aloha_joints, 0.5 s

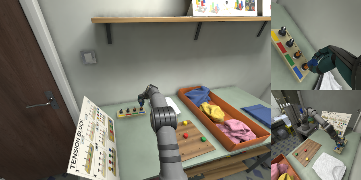R joints 9 47 -8 64 32 38 -43, 664 -92 900, 0 0 -100, 99 17 0, 21, tips 13 23 104, 20 56 105, 5 57 105. Torso joints 491. Base. Camera 26 135 1482, 80 -22 -56, -27 -96 0
[0.157, 0.821, -0.143, 1.117, 0.564, 0.666, -0.748, 0.26, 0.013, 0.023, 0.104, 0.020, 0.056, 0.105, 0.005, 0.057, 0.105, 0.491, 0.000, 0.000, 0.000]

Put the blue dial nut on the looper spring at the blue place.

[0.160, 0.830, -0.140, 1.112, 0.566, 0.661, -0.753, 0.07, 0.014, 0.035, 0.101, 0.019, 0.052, 0.104, 0.005, 0.050, 0.102, 0.491, 0.000, 0.000, 0.000]
